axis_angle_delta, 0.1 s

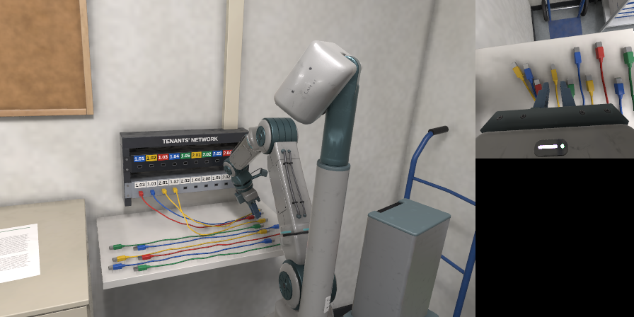R 536 -258 42, -13 -40 -91, -95 31 0, 22. Base. Camera -416 627 660, 74 -61 -30, -62 -78 5

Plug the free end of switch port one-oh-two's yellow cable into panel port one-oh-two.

position: -0.4 -1.3 0.1; rotation: -0.30 0.14 -0.95 0.2
base: 0.0 0.0 0.0
